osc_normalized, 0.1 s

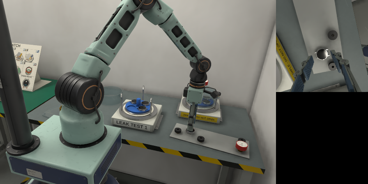R 399 -332 909, 0 -1 -100, -100 9 0, 57. Base. Camera -475 -323 1437, 87 25 -41, 29 -96 3

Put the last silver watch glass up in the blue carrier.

[0.001, -0.002, -0.036, 0.000, 0.000, 0.000, 0.18, 0.000, 0.000, 0.000]
